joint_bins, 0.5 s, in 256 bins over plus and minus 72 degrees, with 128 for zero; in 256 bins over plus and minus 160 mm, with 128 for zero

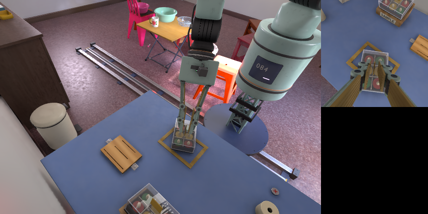R joints 19 50 135 -45 -36 -6, 688 -76 76, 47 28 -84, 52 -86 0, 20. Torso joints 156. Camera 1066 104 588, -54 -44 -72, -68 73 6

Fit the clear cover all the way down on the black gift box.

130 115 131 116 134 140 29 128
